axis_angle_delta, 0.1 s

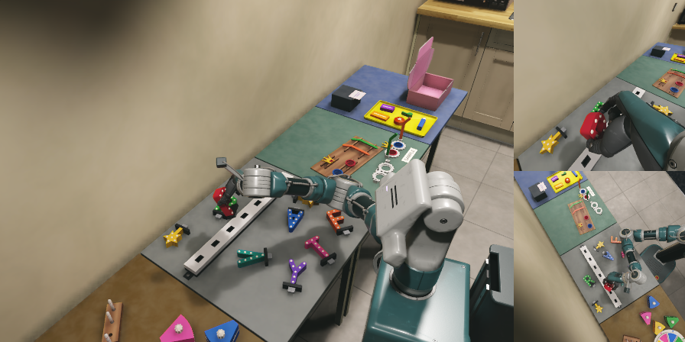R 584 -283 201, 58 14 -80, 17 -98 -5, 33, tips 15 13 125, 15 77 125, 6 45 63, -11 43 56, -22 42 51. Base. Camera 125 501 1045, 31 -70 -64, -93 -38 -4

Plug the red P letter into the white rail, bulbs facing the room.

position: 0.4 1.5 -1.8; rotation: 0.00 -0.76 -0.65 9.9; gripper: 1.7; thumb: 0.1 1.3 -0.1; index: 0.1 -1.3 -0.2; middle: 0.0 0.0 0.0; ring: 0.0 -0.1 0.0; little: 0.1 0.0 0.0
base: 0.0 0.0 0.0
